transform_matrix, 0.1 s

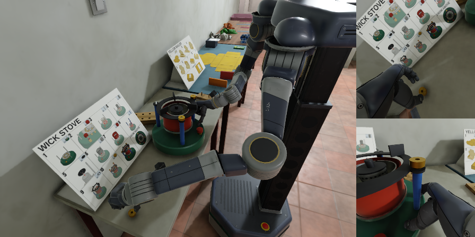R 378 -10 71, 44 41 -80, 75 -66 6, 76, tips 16 2 125, 23 92 126, 6 92 125, -10 41 66, -21 39 59. L 528 493 56, 0 -1 -100, -92 39 0, 37, tips 15 -21 124, 23 -72 126, 6 -73 125, -10 -40 66, -22 -39 59. Base. Camera 265 828 700, 18 -78 -59, -98 -20 -4
right matrix: 0.504 0.745 0.437 0.378 0.623 -0.664 0.414 -0.010 0.599 0.063 -0.799 0.071; gripper: 0.076; thumb: 0.016 0.002 0.125; index: 0.023 0.092 0.126; middle: 0.006 0.092 0.125; ring: -0.010 0.041 0.066; little: -0.021 0.039 0.059
left matrix: -0.387 -0.922 0.001 0.528 -0.922 0.387 -0.005 0.493 0.005 -0.003 -1.000 0.056; gripper: 0.037; thumb: 0.015 -0.021 0.124; index: 0.023 -0.072 0.126; middle: 0.006 -0.073 0.125; ring: -0.010 -0.040 0.066; little: -0.022 -0.039 0.059
base: 0.000 0.000 0.000

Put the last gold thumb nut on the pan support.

right matrix: 0.502 0.746 0.438 0.378 0.635 -0.662 0.398 -0.010 0.587 0.079 -0.806 0.062; gripper: 0.075; thumb: 0.005 0.002 0.123; middle: 0.005 0.093 0.126; ring: -0.010 0.041 0.065
left matrix: -0.371 -0.929 0.003 0.528 -0.929 0.371 0.000 0.494 -0.001 -0.003 -1.000 0.046; index: 0.023 -0.073 0.125
